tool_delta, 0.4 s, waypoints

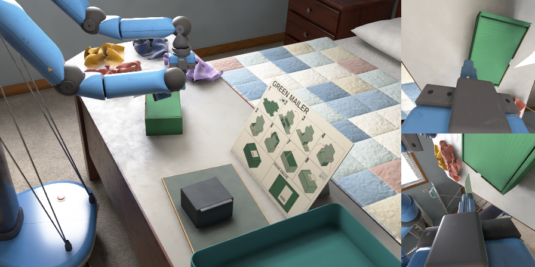R -177 841 1493, -44 56 70, 29 83 -48, 0. L -63 880 1594, 1 99 -14, -100 0 -9, 0. Base. Camera 1022, 0 57 82, 100 -1 0

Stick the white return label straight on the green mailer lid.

R500502499500500500501 L502499500500498500501 B496517501
